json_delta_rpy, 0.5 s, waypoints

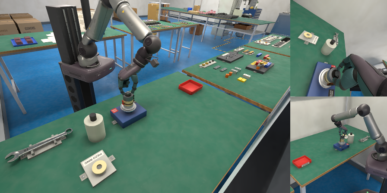R 486 -193 153, 0 1 -100, -67 -74 0, 16, tips 15 25 125, 15 68 125, 6 43 74, -10 40 66, -21 39 60. Base. Camera 810 -679 542, -35 74 -58, 89 46 4

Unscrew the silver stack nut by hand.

{"arm": {"grip": 0.05, "thumb": {"thumb_x": 0.1, "thumb_y": 8.7, "thumb_z": 0.0}, "index": {"index_x": 0.1, "index_y": -6.2, "index_z": 0.1}, "middle": {"middle_x": -0.2, "middle_y": 0.3, "middle_z": 0.3}, "ring": {"ring_x": 0.1, "ring_y": 0.1, "ring_z": -0.5}, "little": {"little_x": 0.4, "little_y": 0.4, "little_z": -0.1}}, "base": {"forward": 0.0, "left": 0.4, "turn_left": 0.0}}
